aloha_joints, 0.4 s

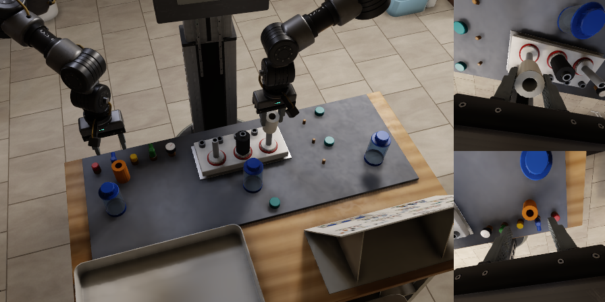R joints 109 46 -124 108 -67 6 -36, 495 -353 189, 0 0 -100, 11 -99 0, 62. L joints 103 15 -113 105 -67 11 5, 478 113 188, -7 -1 -100, 10 -99 0, 42. Torso joints 851. Base. Camera 1305 -131 1200, -59 8 -81, 16 99 -3
[1.795, 0.255, -1.980, 1.825, -1.173, 0.195, 0.084, 0.38, 1.899, 0.795, -2.162, 1.885, -1.168, 0.107, -0.632, 0.56, 0.851, 0.000, 0.000, 0.000]

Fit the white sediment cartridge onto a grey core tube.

[1.801, 0.242, -1.987, 1.987, -1.182, -0.037, 0.245, 0.29, 1.898, 0.795, -2.162, 1.884, -1.167, 0.108, -0.633, 0.56, 0.851, 0.000, 0.000, 0.000]
